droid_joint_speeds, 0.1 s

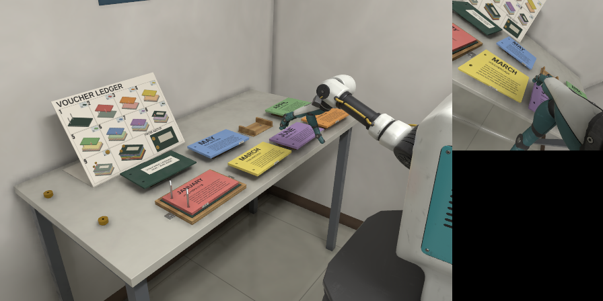R joints 31 42 79 45 -72 -5, 560 -508 105, 3 5 -100, 100 -3 3, 96, tips 15 -33 110, 21 126 110, 4 127 111, -13 127 107, -30 122 87. Torso joints 333. Base. Camera -21 535 651, 59 -67 -45, -76 -66 -2

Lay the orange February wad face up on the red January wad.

[0.10, 0.35, -0.47, 0.41, 0.14, -0.44, 0.00, 0.000, 0.000, 0.000, 0.000, 0.000, 0.000, 0.000, 0.000, 0.000, 0.000, 0.000, 0.000, 0.000, 0.000, 0.000, 0.000, 0.000, 0.000, 0.00]
